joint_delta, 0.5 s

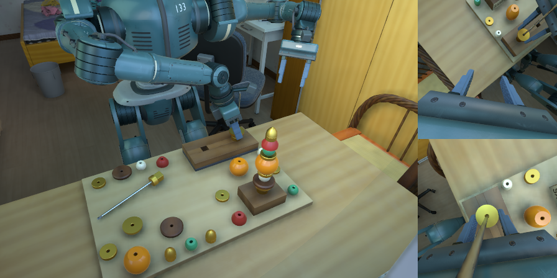R joints 97 0 -110 103 -97 51 26, 336 139 863, 6 33 -94, 98 -18 0, 47. L joints 118 110 -107 133 -80 81 -25, 306 357 969, 27 -32 -91, -76 -65 0, 60. Torso joints 360. Base. Camera 958 -255 1404, -71 34 -62, 44 90 0

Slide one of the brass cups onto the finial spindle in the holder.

R499499494498498492499510 L500499500499501501500500
